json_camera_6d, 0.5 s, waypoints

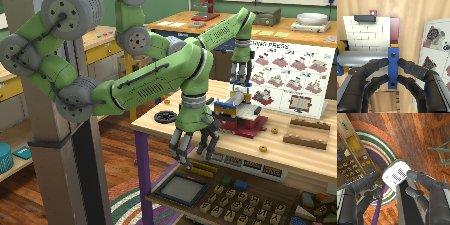R 67 115 953, 4 90 43, -81 28 -52, 48, tips 18 -32 146, 18 32 147, -18 32 146, -18 -32 147. L 297 -127 1525, 4 90 43, 52 -38 76, 13, tips 18 13 145, 18 -16 146, -18 -16 146, -18 13 145. Base. Camera 715, -4 -90 -43
{"right": {"position": [0.067, 0.115, 0.953], "rotation": [0.591, 0.326, -0.737, -0.805, 0.285, -0.520], "gripper": 0.048, "thumb": [0.018, -0.032, 0.146], "index": [0.018, 0.032, 0.147], "middle": [-0.018, 0.032, 0.146], "ring": [-0.018, -0.032, 0.147]}, "left": {"position": [0.297, -0.127, 1.525], "rotation": [-0.852, -0.191, 0.487, 0.521, -0.383, 0.763], "gripper": 0.013, "thumb": [0.018, 0.013, 0.145], "index": [0.018, -0.016, 0.146], "middle": [-0.018, -0.016, 0.146], "ring": [-0.018, 0.013, 0.145]}, "base": [0.000, 0.000, 0.000]}

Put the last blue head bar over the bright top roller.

{"right": {"position": [0.067, 0.114, 0.952], "rotation": [0.591, 0.326, -0.737, -0.805, 0.285, -0.520], "gripper": 0.048, "thumb": [0.018, -0.032, 0.146], "index": [0.018, 0.032, 0.147], "middle": [-0.018, 0.032, 0.146], "ring": [-0.018, -0.032, 0.147]}, "left": {"position": [0.299, -0.118, 1.530], "rotation": [-0.850, -0.197, 0.489, 0.526, -0.381, 0.760], "gripper": 0.000, "thumb": [0.018, -0.017, 0.126], "index": [0.018, 0.029, 0.114], "middle": [-0.018, 0.029, 0.114], "ring": [-0.018, -0.030, 0.114]}, "base": [0.000, 0.000, 0.000]}
